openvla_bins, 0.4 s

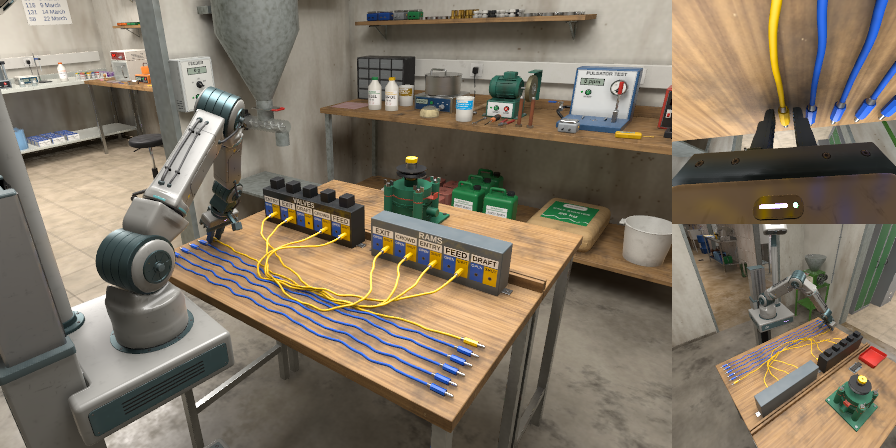R -401 44 1523, -35 67 65, -65 32 -68, 23. Base. Camera 664, -4 -91 -41

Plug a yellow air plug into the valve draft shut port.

128 128 128 128 128 128 0 128 128 128
